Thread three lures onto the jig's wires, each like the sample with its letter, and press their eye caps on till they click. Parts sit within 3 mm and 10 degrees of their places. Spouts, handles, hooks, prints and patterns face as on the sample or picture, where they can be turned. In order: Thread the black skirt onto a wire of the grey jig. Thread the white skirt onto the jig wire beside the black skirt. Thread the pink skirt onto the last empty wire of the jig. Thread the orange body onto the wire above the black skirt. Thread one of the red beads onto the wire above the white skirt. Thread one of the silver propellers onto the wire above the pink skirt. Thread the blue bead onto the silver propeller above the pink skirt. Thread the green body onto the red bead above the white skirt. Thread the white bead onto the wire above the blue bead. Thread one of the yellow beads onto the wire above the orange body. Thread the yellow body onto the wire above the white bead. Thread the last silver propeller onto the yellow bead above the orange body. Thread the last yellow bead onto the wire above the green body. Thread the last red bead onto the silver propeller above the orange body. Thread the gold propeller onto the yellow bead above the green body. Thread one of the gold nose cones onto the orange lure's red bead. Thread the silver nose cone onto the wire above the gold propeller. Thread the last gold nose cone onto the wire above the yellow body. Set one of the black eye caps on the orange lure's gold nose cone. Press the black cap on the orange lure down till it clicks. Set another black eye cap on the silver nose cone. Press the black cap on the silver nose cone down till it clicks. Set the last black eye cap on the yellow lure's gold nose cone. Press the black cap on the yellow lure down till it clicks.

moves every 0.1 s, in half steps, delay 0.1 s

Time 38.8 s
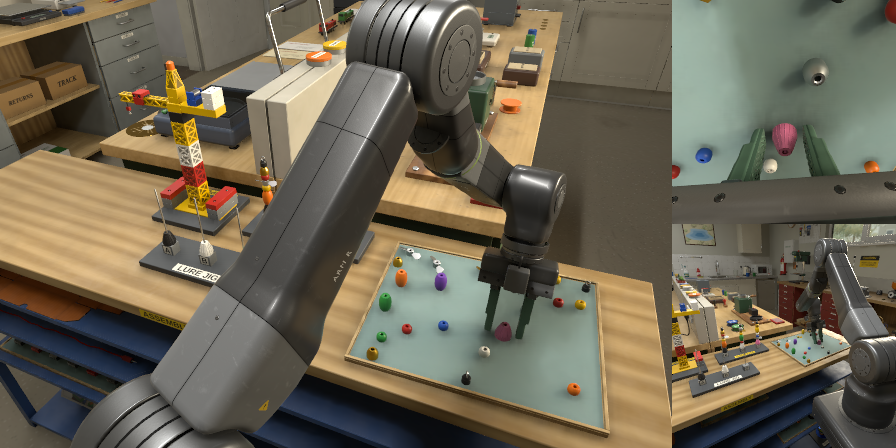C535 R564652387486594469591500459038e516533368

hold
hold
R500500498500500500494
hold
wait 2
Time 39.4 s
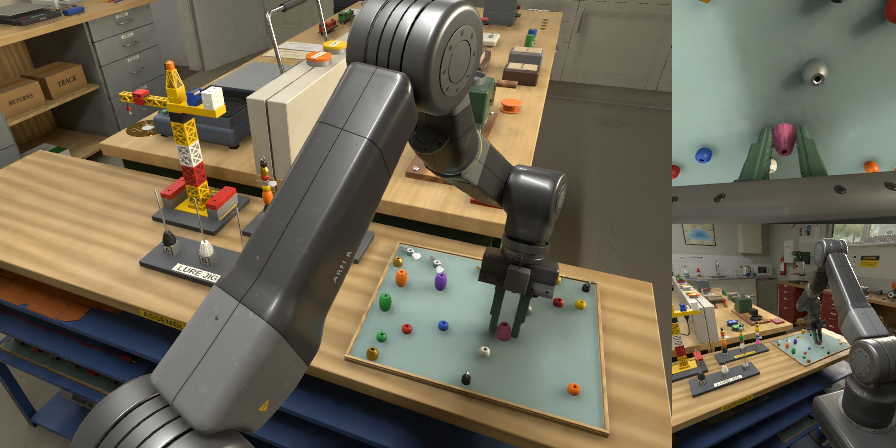C535 R564652387486594469591501459024e517533368

R486480504
R468460511
R440450521
R419454530
R409458534
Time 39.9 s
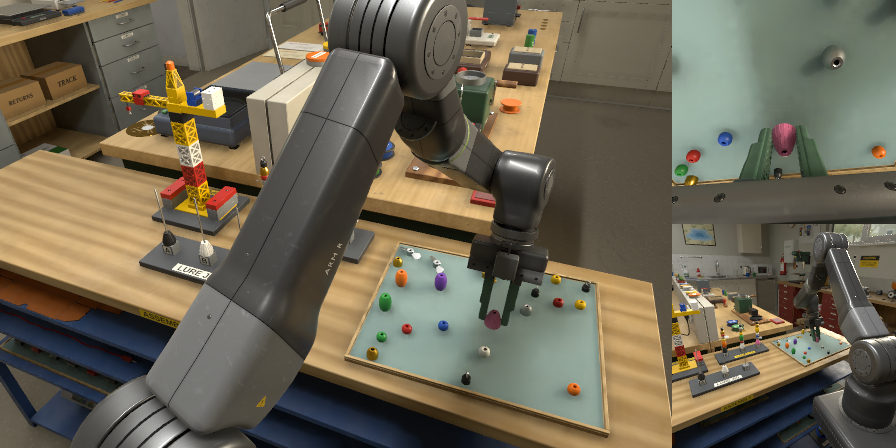C535 R557645389486594469591500459024e510527367

R407460534
R405462534
R405462534
R407460534
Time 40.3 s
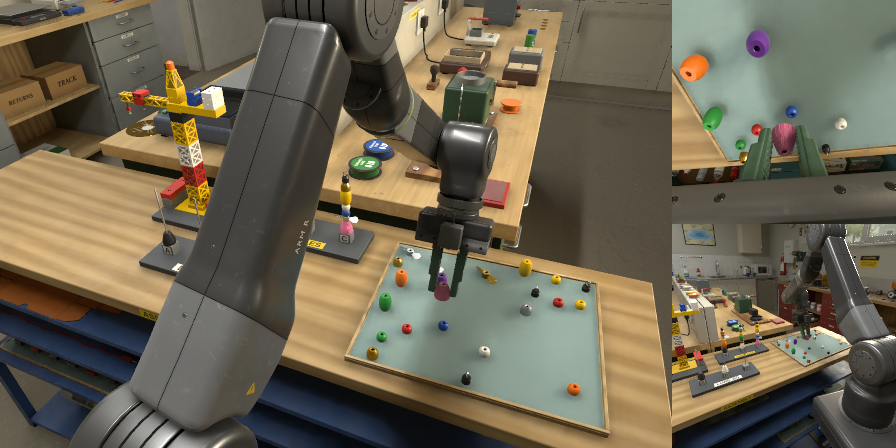C535 R537637397486594469591500459024e496519367

R407460534
R407462534
R407462534
R407462534
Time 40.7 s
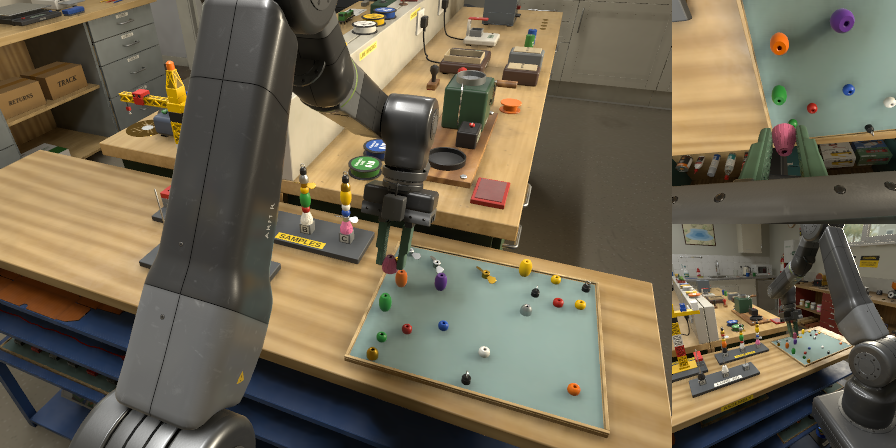C535 R516628405486594469591500459024e483513365

R407460534
R407460534
R407462534
R407462534
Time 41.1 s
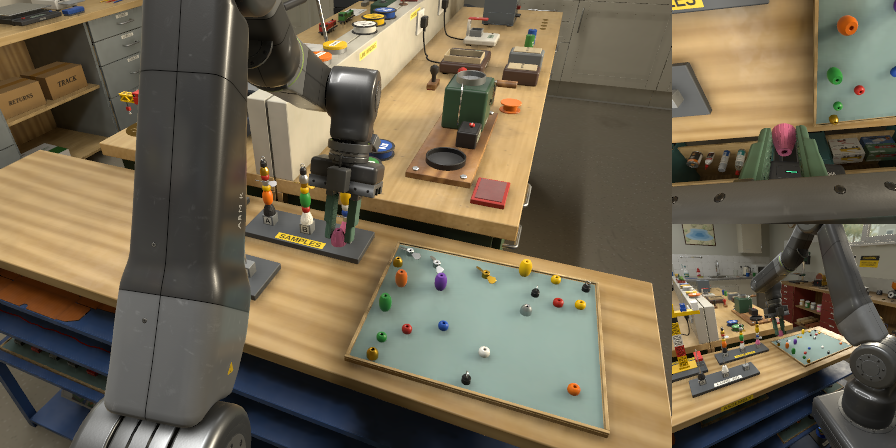C535 R495620413486594469591500459024e472509363

R407464534
R407466534
R407470534
R409476532
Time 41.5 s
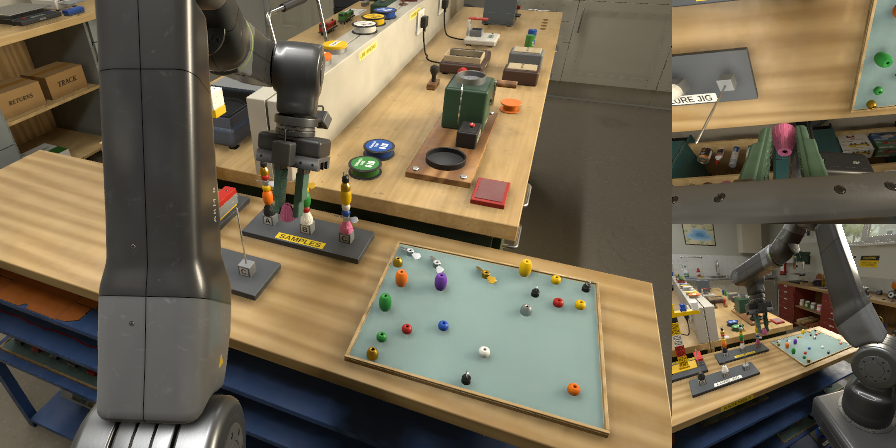C535 R474612421486594469591500459024e462508363

R415484530
R435494523
R456500513
R480500504
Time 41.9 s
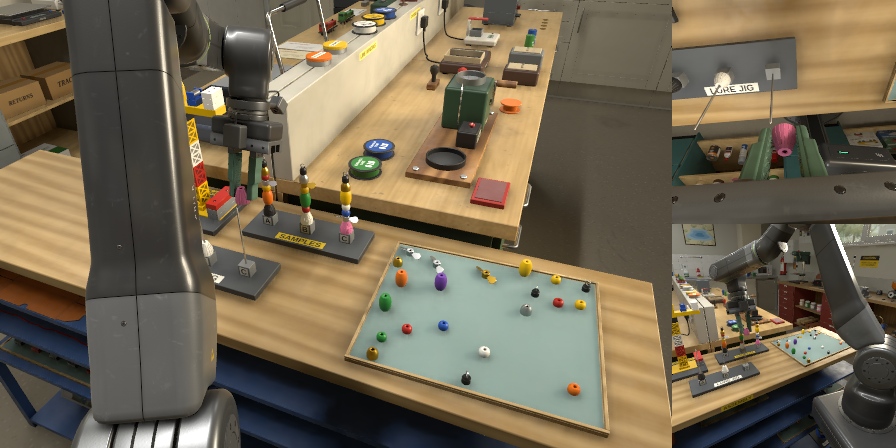C535 R456609428486594469591500459024e454509365

hold
hold
hold
hold
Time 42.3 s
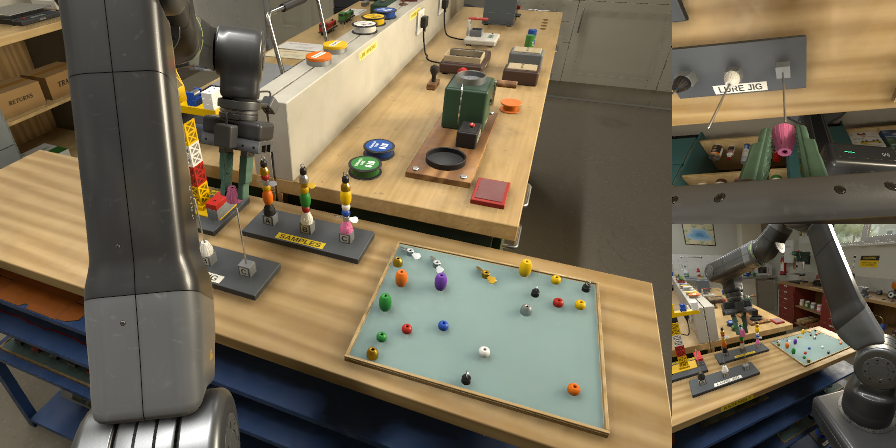C535 R453609429486594469591500459024e453510365

hold
R504498496
hold
hold
hold
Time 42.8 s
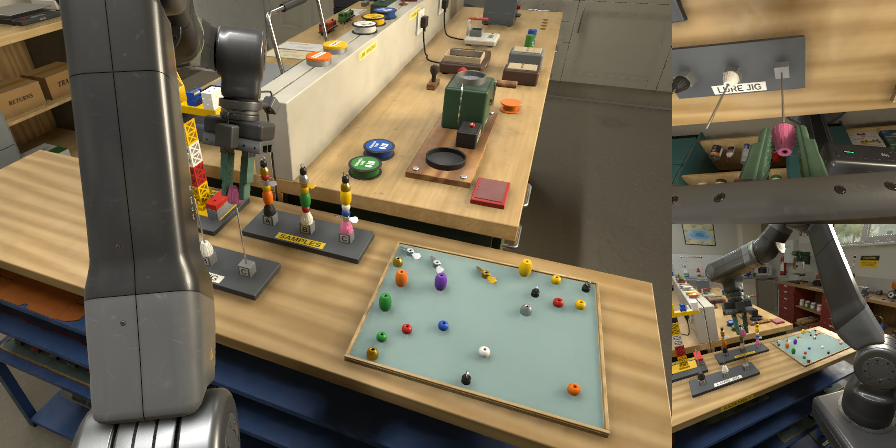C535 R454609428486594469591500459024e454510365

R500510496
R500520496
R500522498
R500524498
R500536498
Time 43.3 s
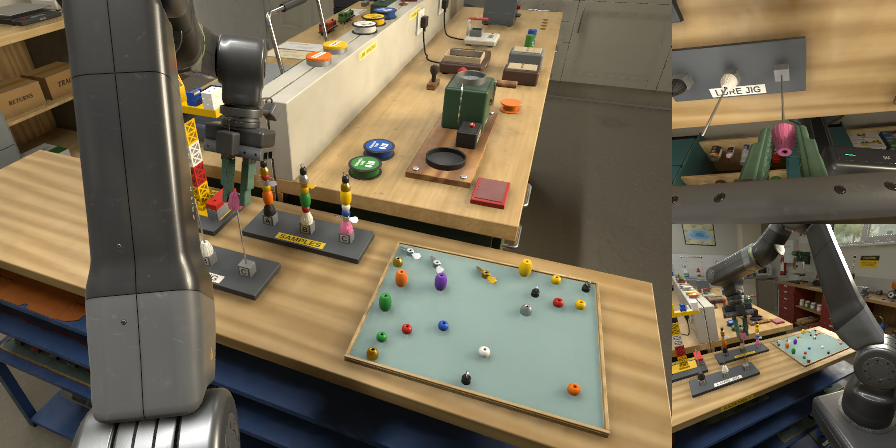C535 R454612428486594469591500459024e453511366

R500552496
R500572498
R500586498
R500588498
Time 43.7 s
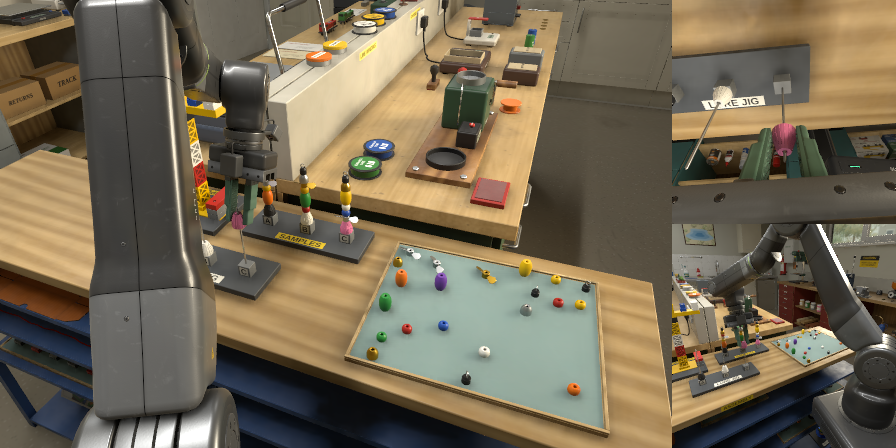C535 R453624428486594469591500459024e453515372

R502580496
R502560496
R500536498502500500510
R500516498
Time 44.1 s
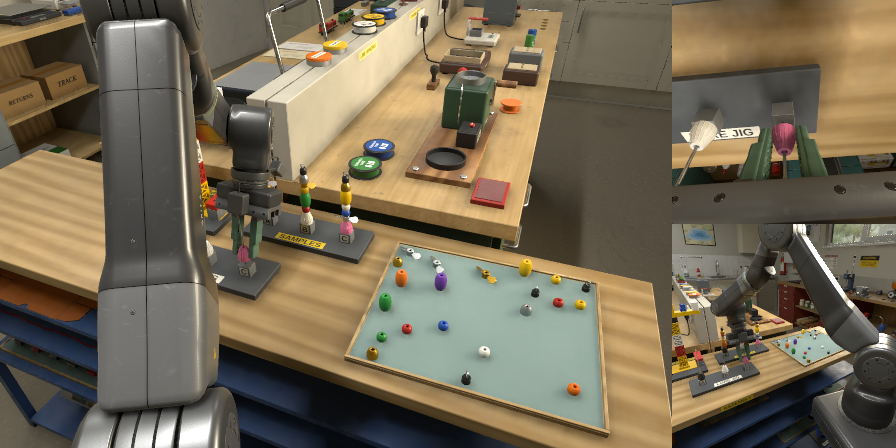C535 R454642428486594469591500459024e452522380

R500502498500500500500
R500498498
hold
hold
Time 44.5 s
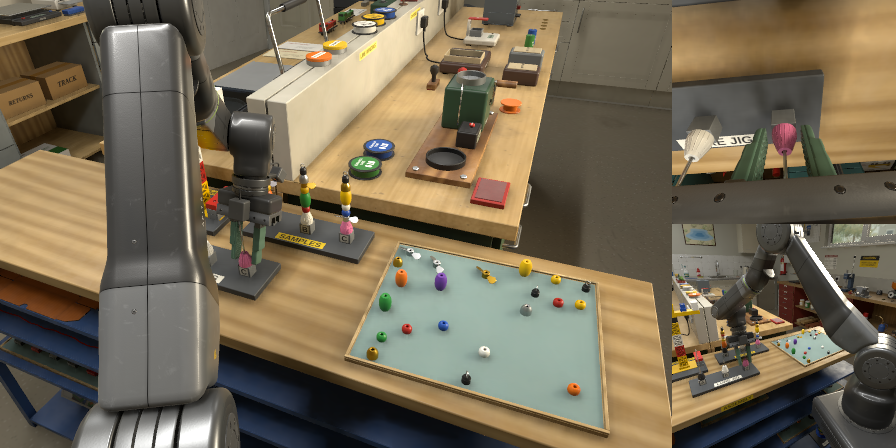C535 R454644428486594469591500459034e452523381

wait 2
R500472498
R500442498
R500416498
R500402496
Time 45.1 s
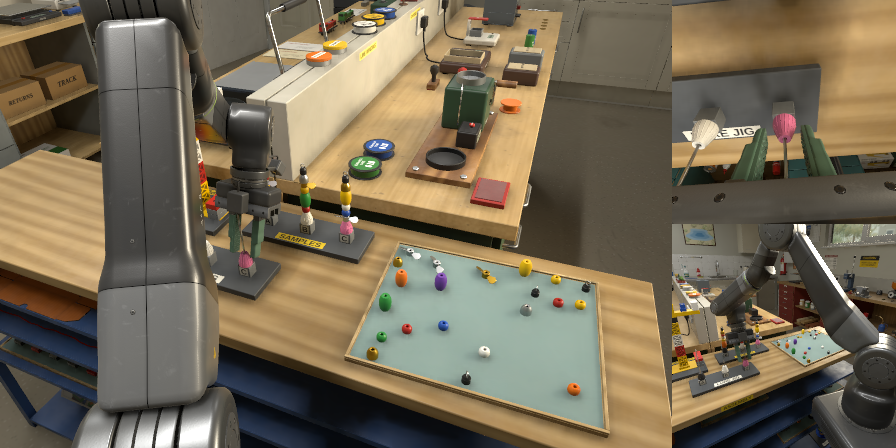C535 R453638428486594469591500459034e452520378

R500394496
R506398498
R532418493
R562446489
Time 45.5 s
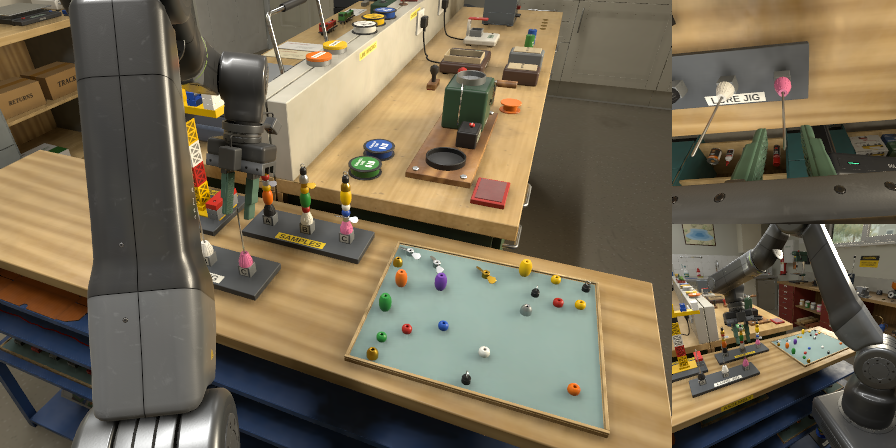C535 R453619428486594469591500459034e453512368

R584486486
R594522486
R596542486
R594548486
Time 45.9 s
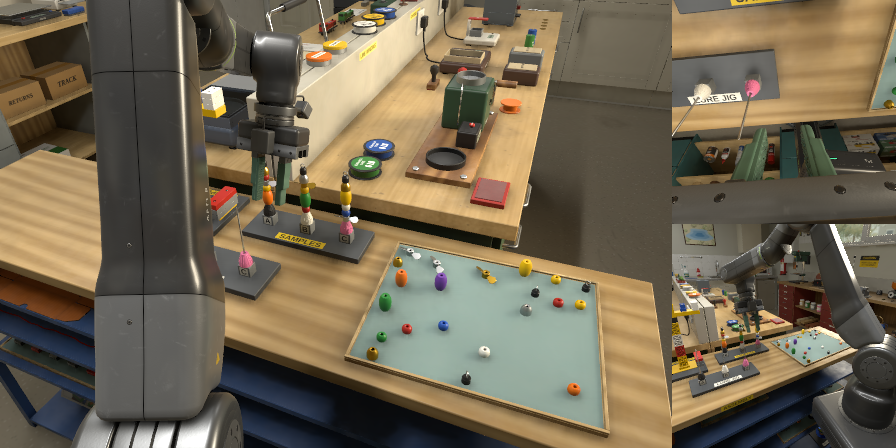C535 R471612426485594469591501459034e461510366

R594548486
R594550484
R592550484
R590550486
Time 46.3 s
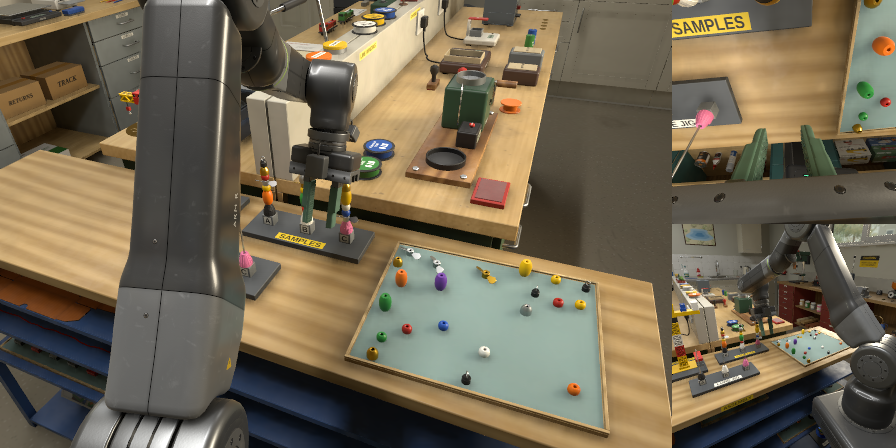C535 R492623424485594469591501459034e471515371

R590550486
R590552486
R588550486
R580544486
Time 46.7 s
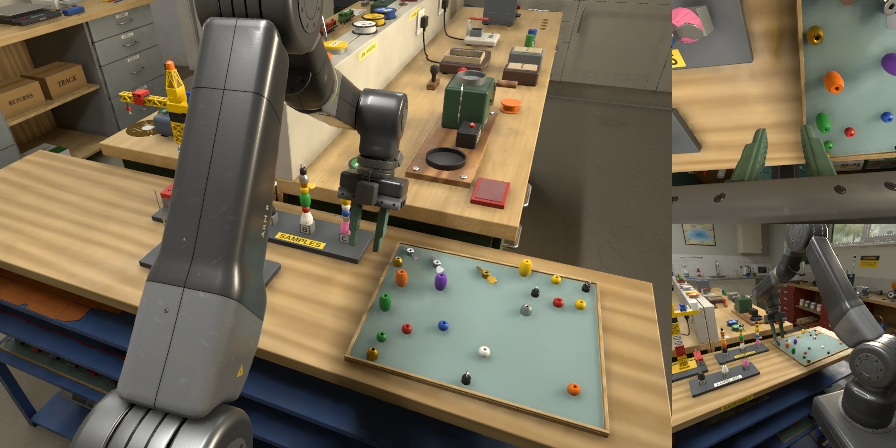C535 R512635421485594469591501459034e483522377

R560532489
R540522493
R520510498
hold
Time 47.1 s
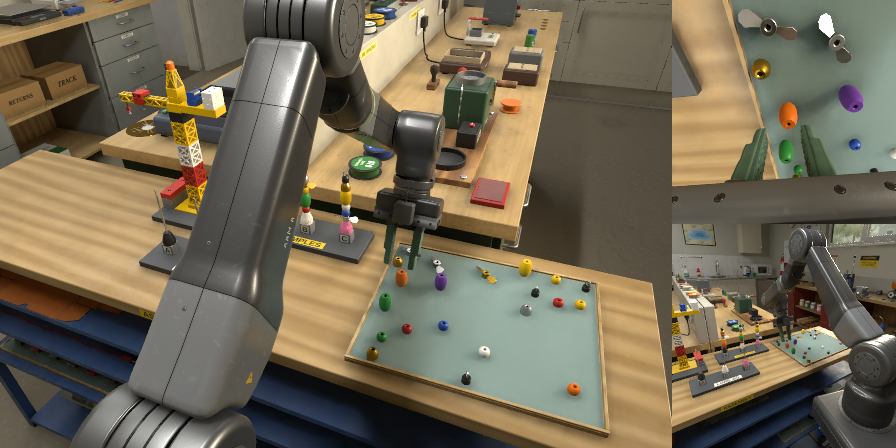C535 R526643419485594469591501459034e491528380

hold
hold
hold
R498498498
R496498498
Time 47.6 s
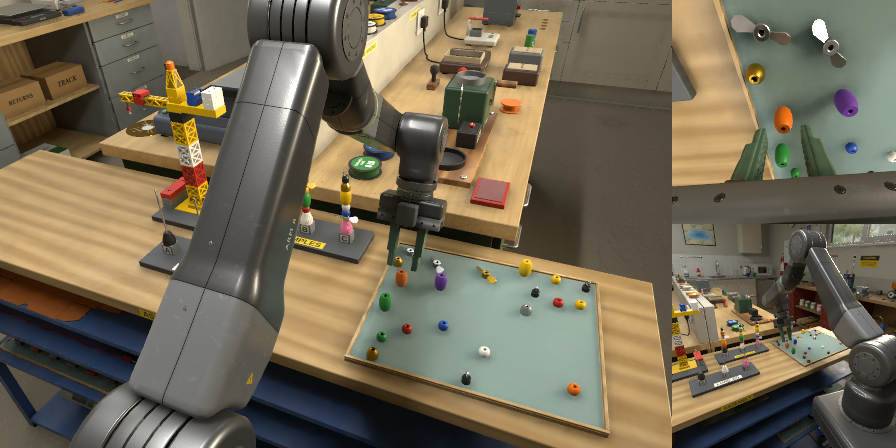C535 R526643419486594469591500459034e492529380

hold
hold
hold
R500520498
R502540498
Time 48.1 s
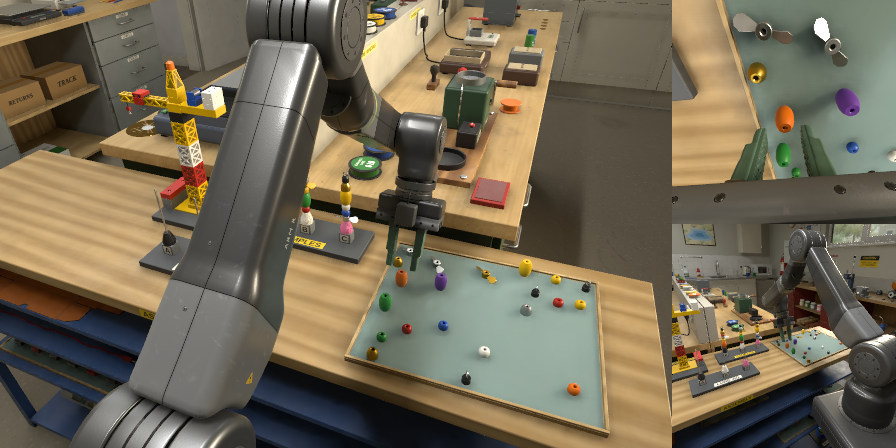C535 R526643419486594469591500459034e491529380

R502538498
R500524498
R498510498
hold
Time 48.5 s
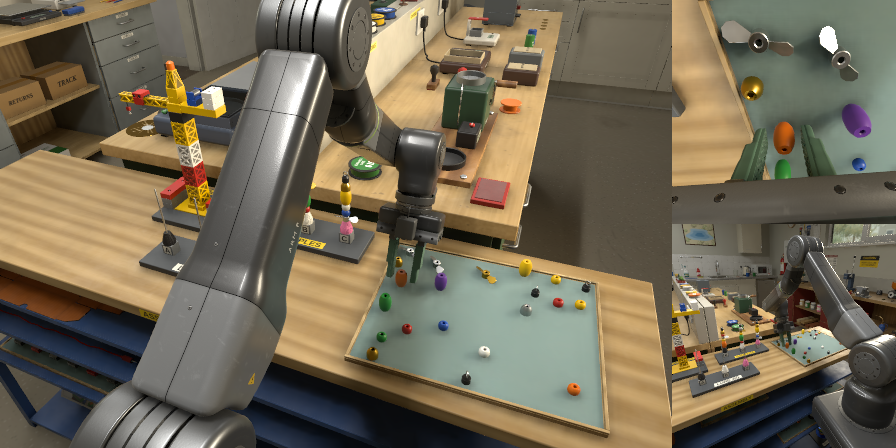C535 R526651419486594469591500459034e493532383

hold
R500498498500500498483
hold
hold
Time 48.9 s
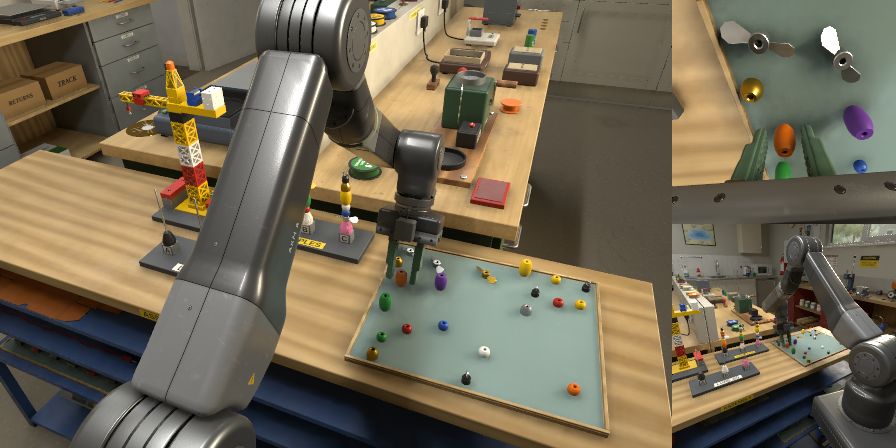C535 R526651419486594469591500459034e493533383

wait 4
R500500498500500500494
hold
hold
R500472498
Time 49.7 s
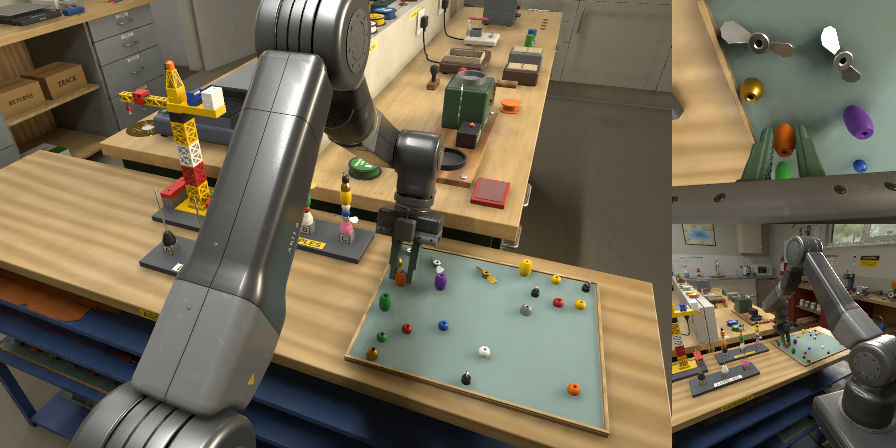C535 R526651419486594468591500459021e493533383

R496440500
R480416504
R458410509
R432422514500504500500
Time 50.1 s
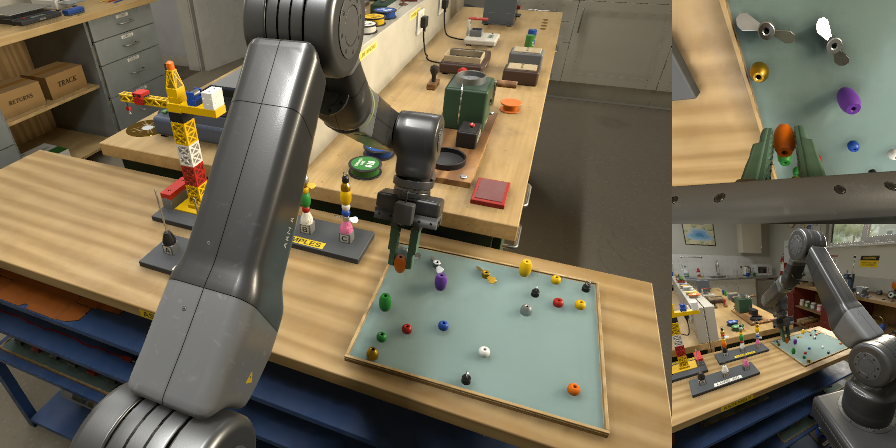C535 R524640420487594469591500459021e490527379

R412442518500508502500
R400456522500510502500
R397464524500512500500
R395468524500512500500
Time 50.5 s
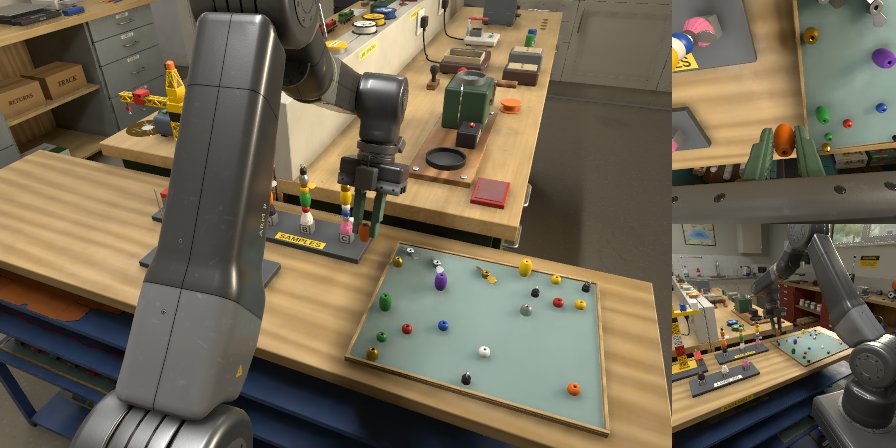C535 R506626424485594470589500455021e479519374

R397468524500510502500
R396466522500510502500
R396466522500510500500
R397466524500512500500
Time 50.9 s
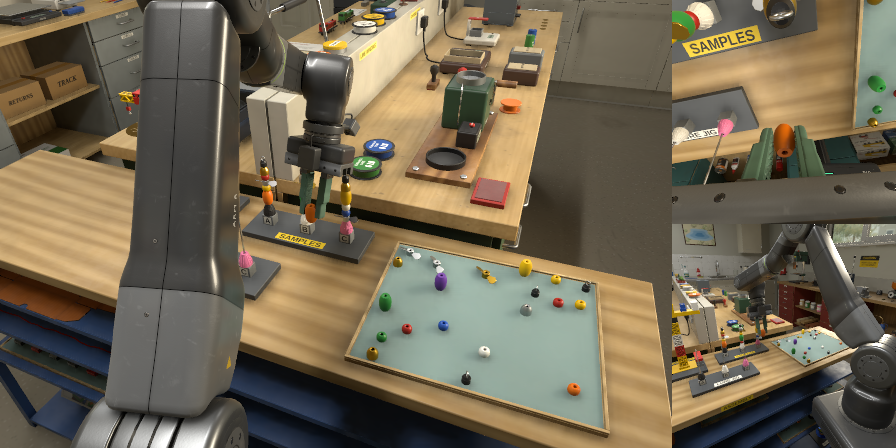C535 R483619430483594471585499448021e467515372

R397468524500512502500
R396470522500510502500
R394470522500510502500
R394474522500510502500
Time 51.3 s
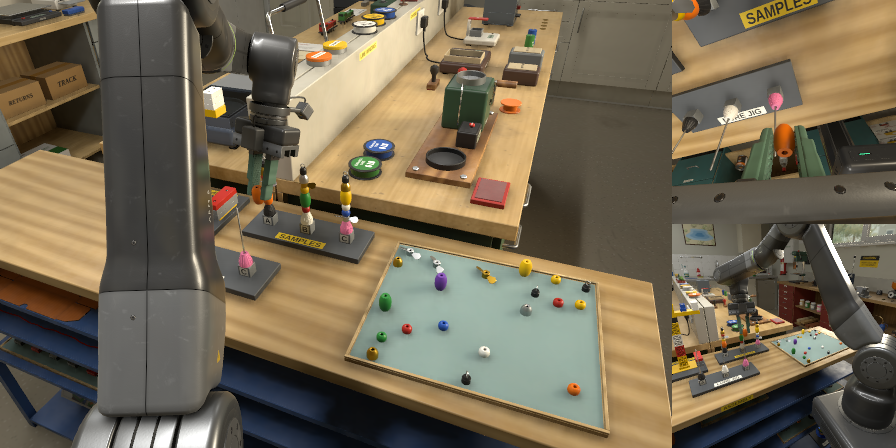C535 R460612435480594472581499441021e457513371

R395480524502510500500
R395484524502510500500
R393488524500512502500
R396494522500510502500
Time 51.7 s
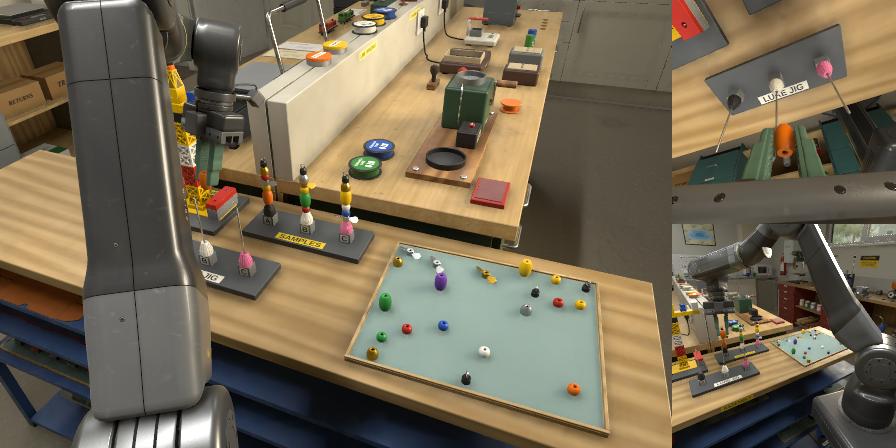C535 R436608441479594474576499435021e448514371

R404500520500506500500
R426502516
R450500511
R476498505502502502500
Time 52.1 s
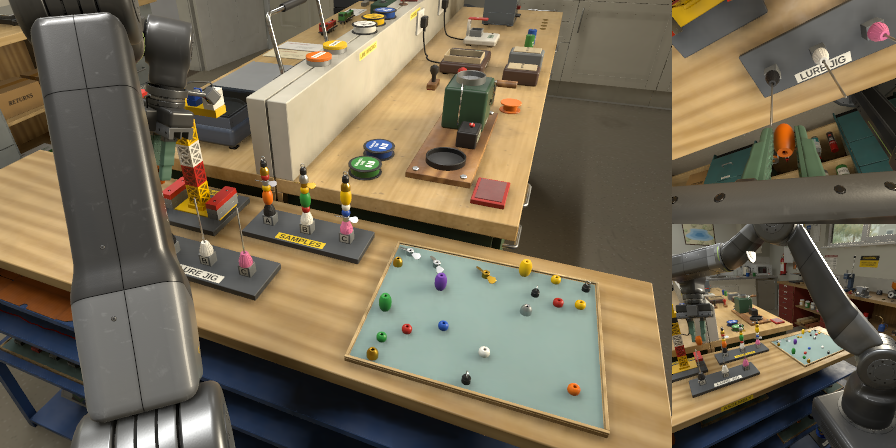C535 R415608446477594474572499431021e438519374

hold
hold
hold
hold
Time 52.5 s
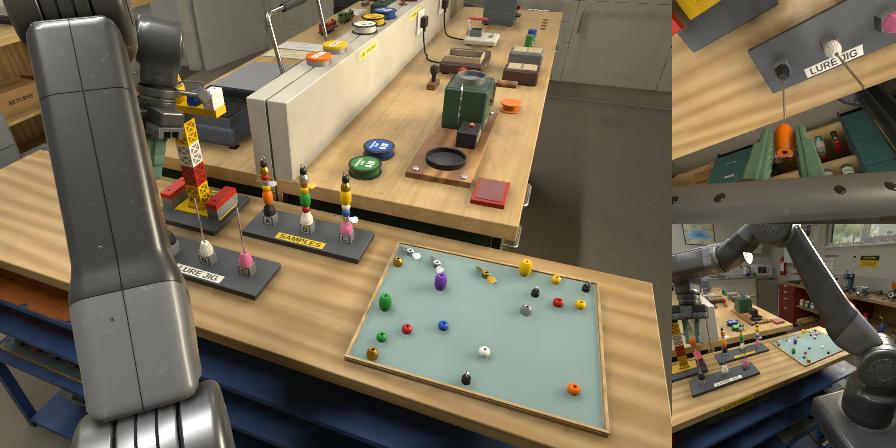C535 R412608447476594475572500430021e437519374

hold
R502498496
R504498496
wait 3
R500510498
R500522496
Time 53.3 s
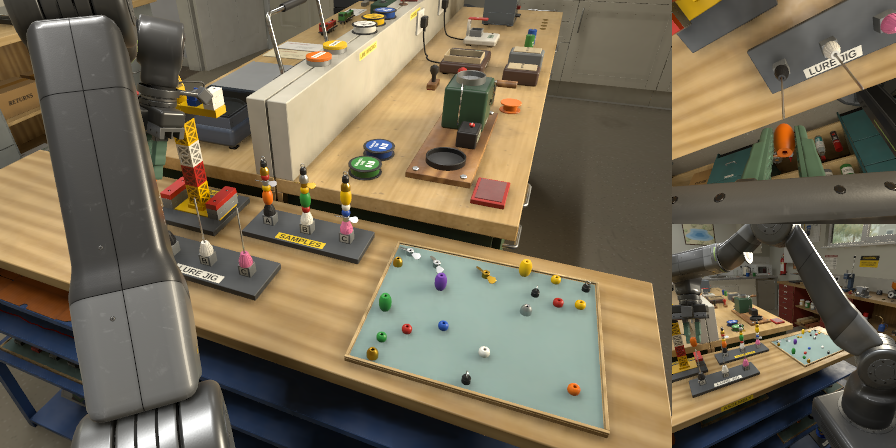C535 R412608447476594475572500430021e437519374

R500526496
R502526498
R502542498
R500562498
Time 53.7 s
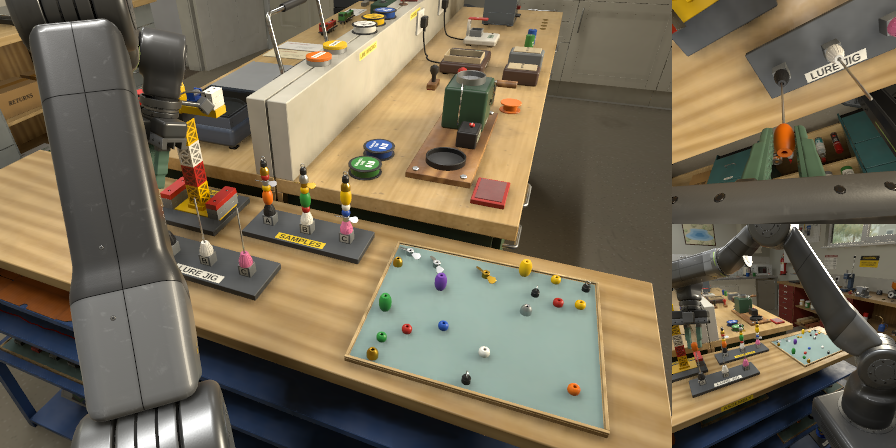C535 R412613446477594475572500430021e437521376

R500580498
R500586498
R502570498
R502544498500500500510
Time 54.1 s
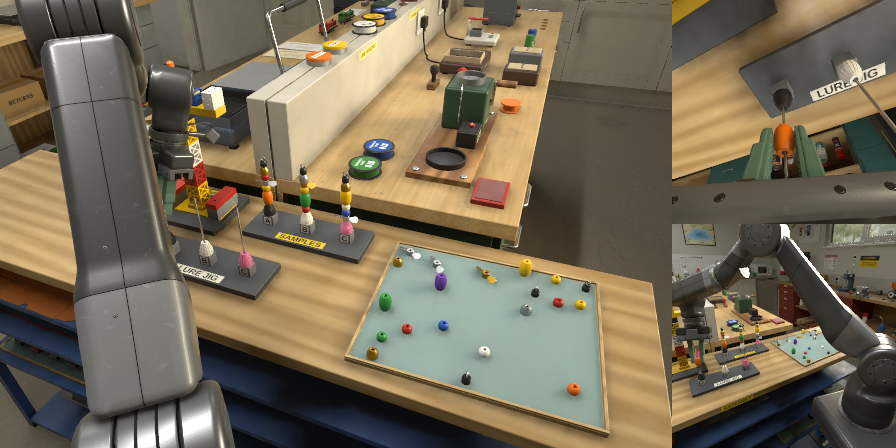C535 R412630447477594475572499431021e435527381

R500520496500500500509
hold
hold
hold
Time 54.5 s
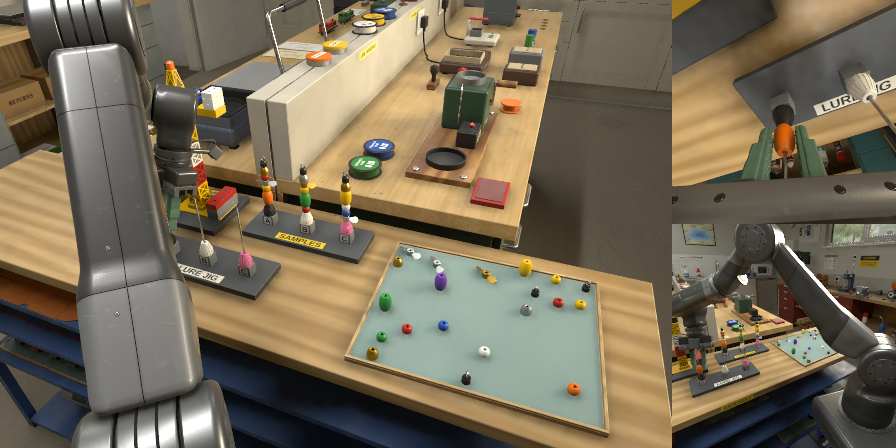C535 R412636446477594475572499430030e434529384

hold
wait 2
R502472498
R502442498
R500416498
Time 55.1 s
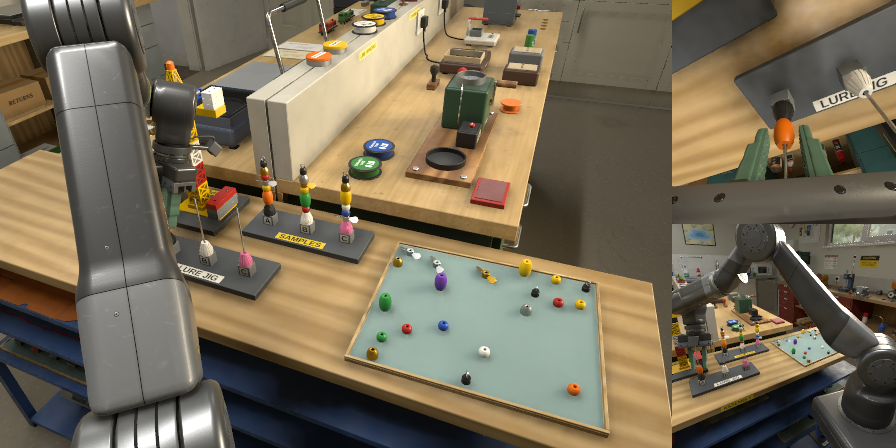C535 R412632447477594475572499430030e435528383

R502404498
R510398494
R522406486500498500500
R551436471500496500500
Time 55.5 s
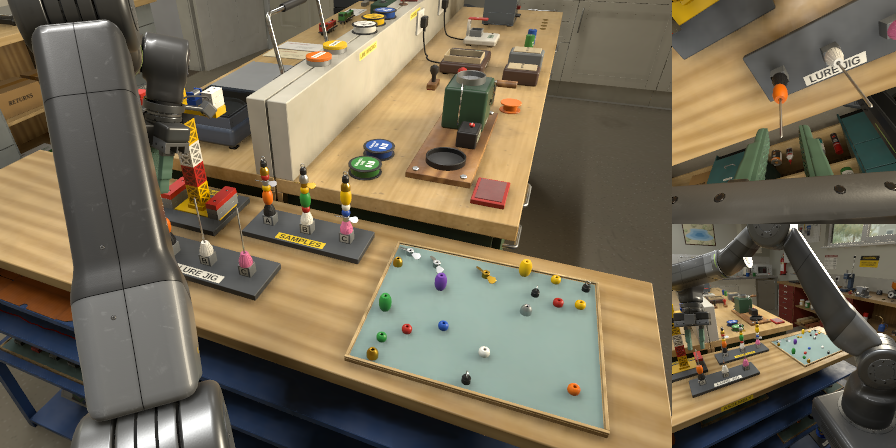C535 R413614446477594475572500430030e437521376

R579468458500494500500
R593486452500492500500
R595494450500490500500
R595500450500490500500
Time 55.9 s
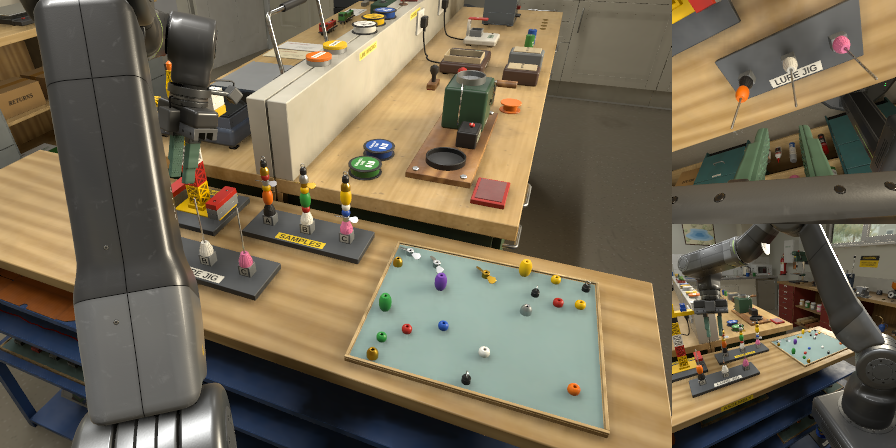C535 R431605437478594474575500434030e445513368

R595504450500492500500
R595508450500492500500
R593510450500490498500
R591514450500490498500
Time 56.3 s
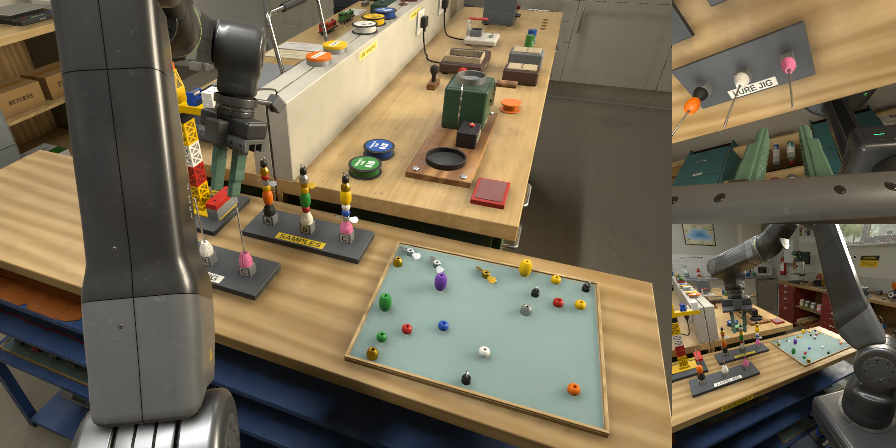C535 R452607427479594473580501440030e454508362

R591518450498492500500
R593524452498492500500
R591530452500492498500
R587534452502490498500
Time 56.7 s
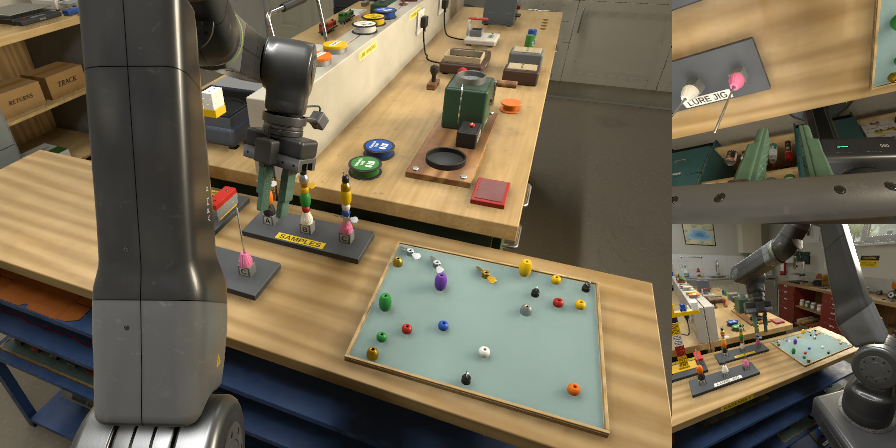C535 R473612417481594471583500445030e462506359

R587538454500490498500
R585544456500492500500
R583550456500492500500
R581552456500492498500
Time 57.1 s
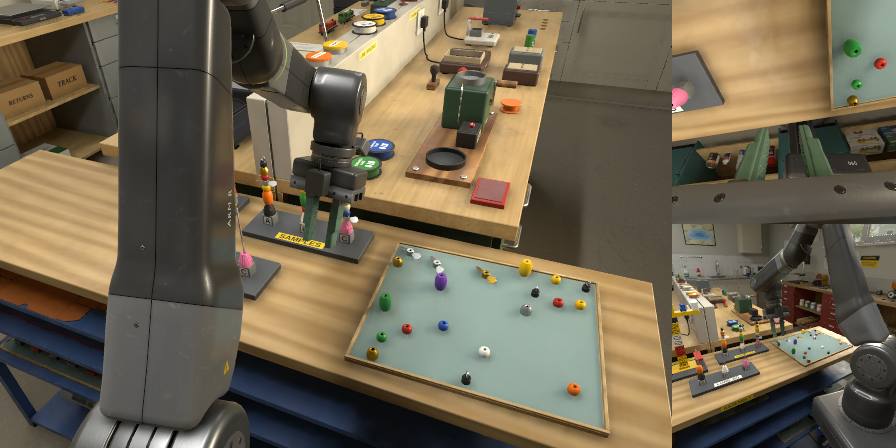C535 R492621407482594470587501451030e470507359

R579552456500490498500
R579552456500490498500
R579552458500492498500
R577550458500494500500
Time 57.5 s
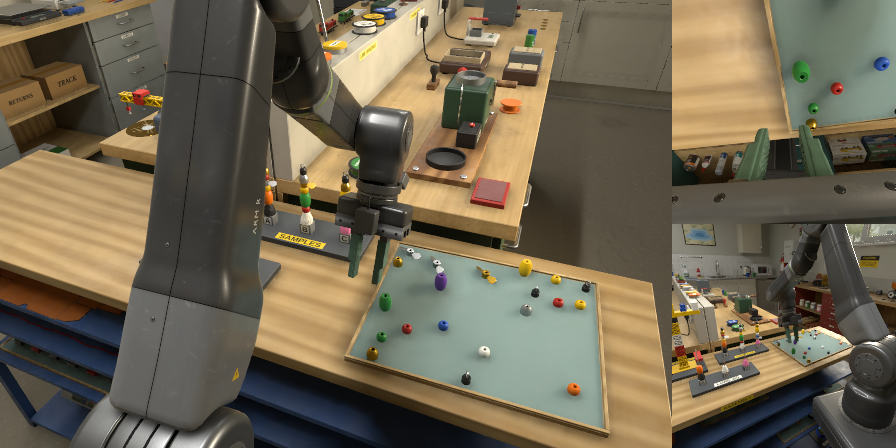C535 R510633398485594469590500457030e480511363

R571546462502496500500
R553534471
R534522479500498498500
R516510490
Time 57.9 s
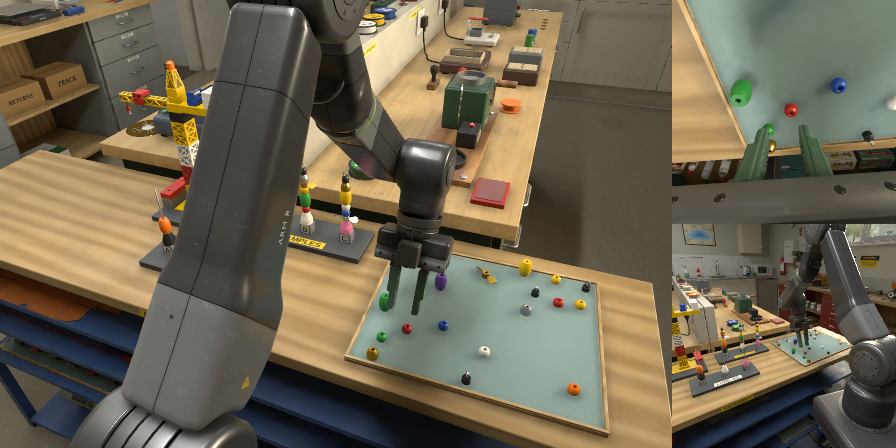C535 R524642391485594469591501459030e490516366

hold
hold
hold
hold
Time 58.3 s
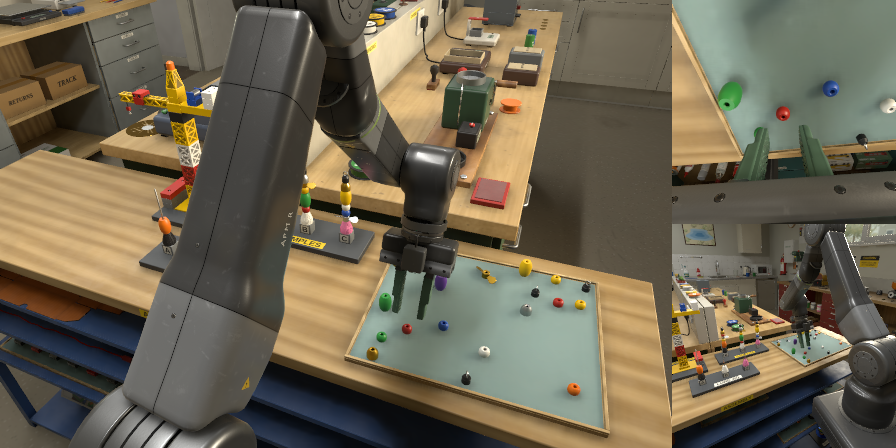C535 R525643390486594469591500460030e492516366

hold
R498498500
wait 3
R500524498
R500548498
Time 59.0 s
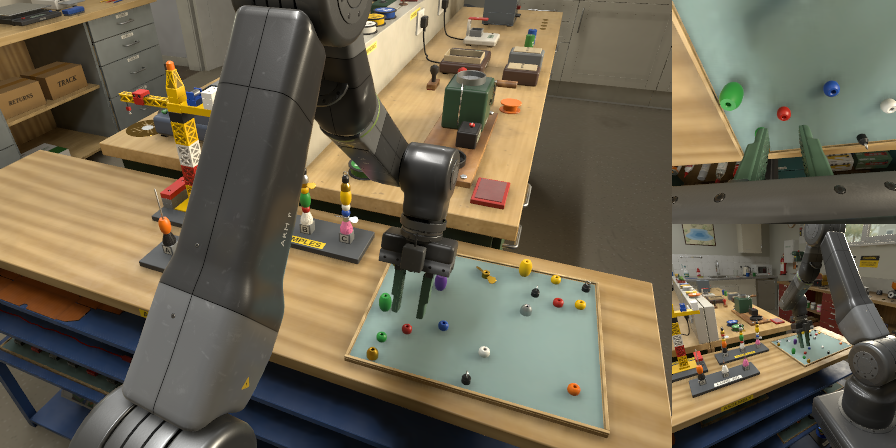C535 R525643390486594469591500460030e492516366

R500546500
R500528498
R498512498
hold
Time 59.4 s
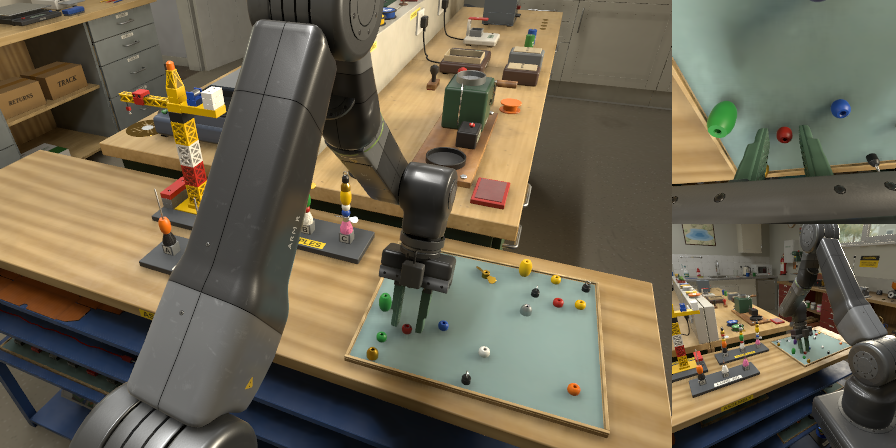C535 R525651390486594469591500460030e494521371

hold
R500498498500500500482
hold
hold
hold
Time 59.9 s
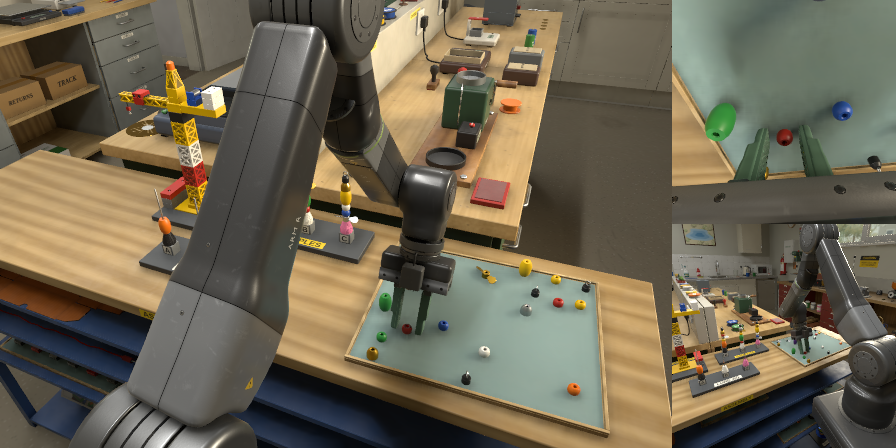C535 R525652390486594469591500460024e494522371

hold
hold
R500500498500500500495
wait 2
R488478504
R474456513
R451444523
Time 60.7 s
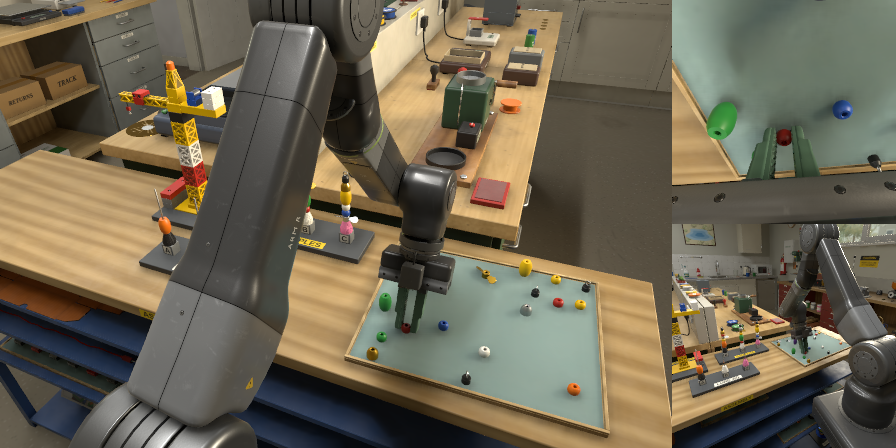C535 R524651391486594468591500460015e493521371

R429442534
R419442540
R417444542
R419444542
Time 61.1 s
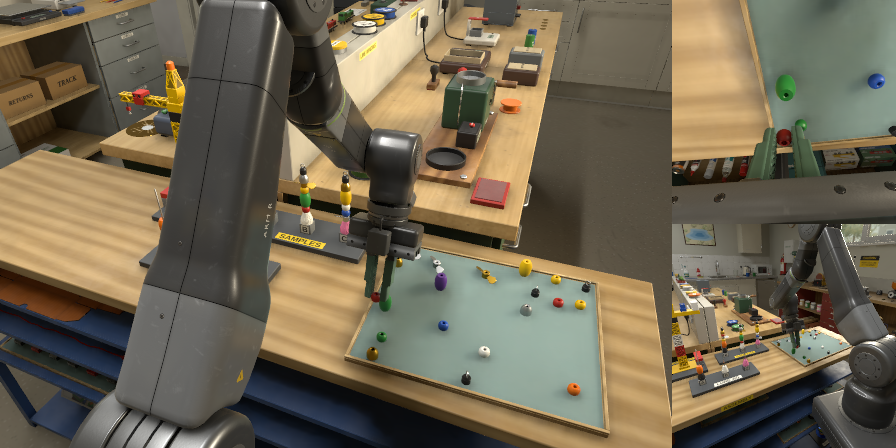C535 R510638398487594469592499460015e482514367

R419444542
R417446540
R417446540
R417444540
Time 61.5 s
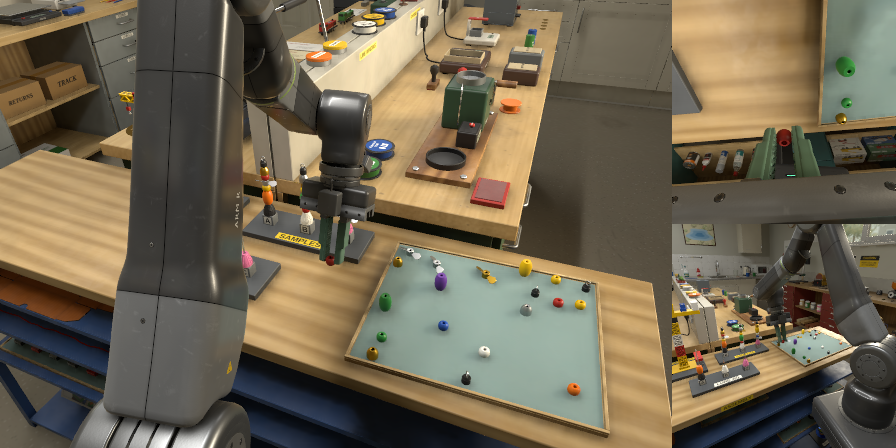C535 R492626407487594468592499460015e471509363

R419446542
R417450542
R415454542
R411462544
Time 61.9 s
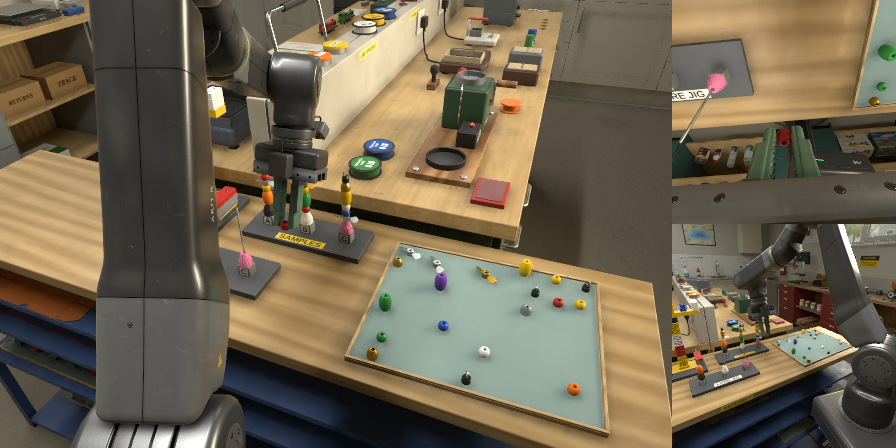C535 R473615417487594468592499460015e462507361

R409470544
R409480546
R407488546
R411498544
